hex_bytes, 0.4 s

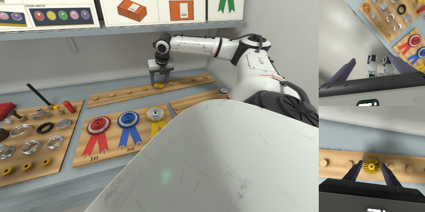R -3 375 570, -9 94 33, 97 0 25, 73. L -367 167 -43, 0 100 0, 35 0 94, 128. Base. Head -52 46. Camera 415, 0 72 70, 100 0 0

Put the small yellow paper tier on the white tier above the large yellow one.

7EA7FD8418008008006E2800800800800800800000800800800800800
